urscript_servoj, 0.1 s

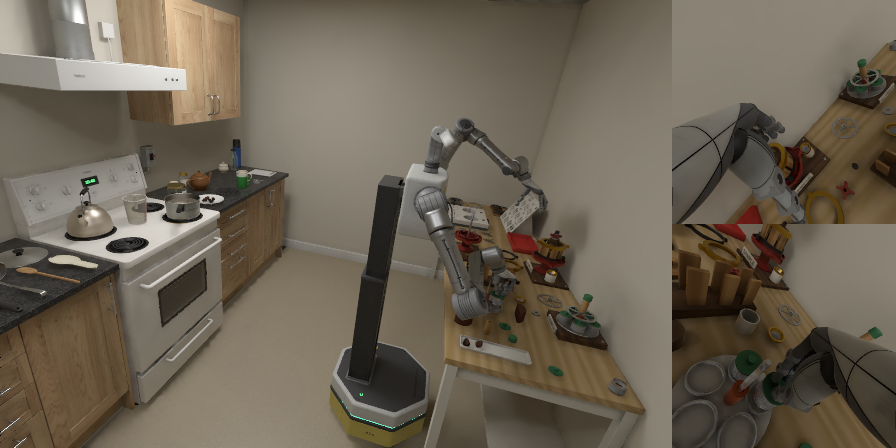R joints 29 35 -68 129 9 -79 55, 462 -32 932, 1 0 -100, 86 51 1, 4, tips 16 38 134, 26 58 135, 6 60 135, -11 46 60. L joints -31 134 23 118 102 -25 29, 589 392 1243, 0 0 -100, -96 29 0, 104, tips 9 10 133, 25 -112 135, 7 -113 135, -11 -113 131. Torso joints 855. Base. Camera 45 -1620 1772, -22 90 -37, 96 27 9
servoj([0.5080, 0.6108, -1.1905, 2.2467, 0.1560, -1.3824, 0.9670]) # right
rq_move(244) # right
set_thumb([0.016, 0.038, 0.134]) # right
set_index([0.026, 0.058, 0.135]) # right
set_middle([0.006, 0.060, 0.135]) # right
set_ring([-0.011, 0.046, 0.060]) # right
servoj([-0.5476, 2.3383, 0.3972, 2.0565, 1.7756, -0.4416, 0.5057]) # left
rq_move(0) # left
set_thumb([0.009, 0.010, 0.133]) # left
set_index([0.025, -0.112, 0.135]) # left
set_middle([0.007, -0.113, 0.135]) # left
set_ring([-0.011, -0.113, 0.131]) # left
set_torso([0.855])
set_base([0.000, 0.000, 0.0000])

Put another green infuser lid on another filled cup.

servoj([0.4907, 0.6063, -1.1973, 2.2170, 0.1418, -1.3521, 0.9627]) # right
rq_move(255) # right
set_thumb([0.017, 0.052, 0.130]) # right
set_index([0.024, 0.051, 0.133]) # right
set_middle([0.007, 0.054, 0.133]) # right
servoj([-0.5487, 2.3387, 0.3970, 2.0564, 1.7747, -0.4403, 0.5063]) # left
set_base([0.000, 0.000, 0.0004])
